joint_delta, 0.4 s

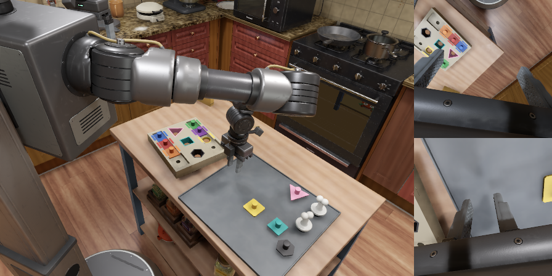R joints 73 63 -110 108 -58 -17 -21, 385 -434 83, 0 0 -100, -47 -88 0, 32. L joints 136 5 -92 125 -61 37 -141, 315 15 490, 0 0 -100, 0 100 0, 110. Torso joints 913. Base. Camera -353 -615 832, 72 28 -64, 38 -92 2

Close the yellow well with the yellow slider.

R464650491518562508360500 B500500500
